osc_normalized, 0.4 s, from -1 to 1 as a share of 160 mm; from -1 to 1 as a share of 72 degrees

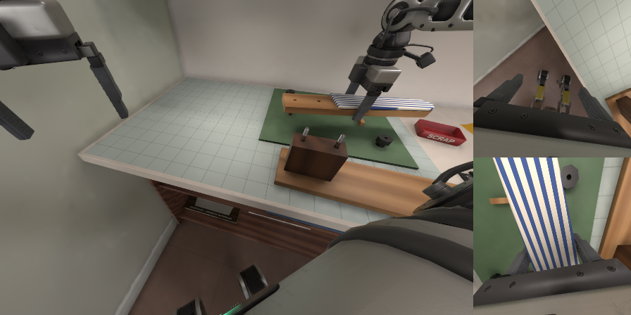R 351 -527 94, 1 0 -100, -85 53 -1, 77. L 394 91 204, 0 0 -100, 0 -100 0, 110. Base. Camera 113 -35 330, 62 -30 -72, -43 -90 0

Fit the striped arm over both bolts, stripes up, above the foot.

[-0.486, 0.317, 0.236, 0.000, -0.001, -0.111, -0.16, 0.000, 0.000, 0.000, 0.000, 0.000, 0.000, -1.00, 0.000, 0.000, 0.000]
